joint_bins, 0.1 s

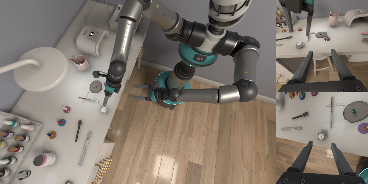R joints -25 142 -6 100 -62 34 110, 459 -417 109, 38 -20 -90, -92 -2 -39, 56. L joints 103 -3 -120 89 -104 -5 29, 363 -302 91, 4 -90 -43, -100 -4 -1, 54. Torso joints 68. Camera 625 -229 785, -36 -6 -93, -30 95 5

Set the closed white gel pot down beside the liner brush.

128 128 128 128 128 128 128 177 128 128 128 128 128 128 128 173 128
